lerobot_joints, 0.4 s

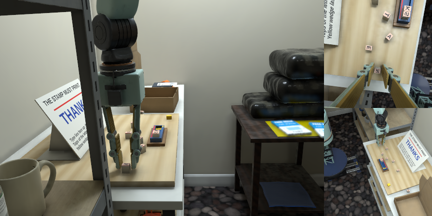R joints 39 46 114 -1 20 52, 577 -442 55, 0 0 -100, -100 0 0, 30. Torso joints 198. Base. Camera 400 250 400, 10 -96 -28, -100 -9 -5
{"j1.pos": 38.9, "j2.pos": 46.5, "j3.pos": 113.9, "j4.pos": -0.7, "j5.pos": 19.5, "j6.pos": 51.7, "grip.pos": 17, "t1.pos": 198.4, "forward.pos": 0.0, "left.pos": 0.0, "turn_left.pos": 0.0}

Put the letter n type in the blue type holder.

{"j1.pos": 38.9, "j2.pos": 46.5, "j3.pos": 113.9, "j4.pos": -0.7, "j5.pos": 19.6, "j6.pos": 51.7, "grip.pos": 0, "t1.pos": 198.3, "forward.pos": -0.1, "left.pos": 0.0, "turn_left.pos": 0.0}
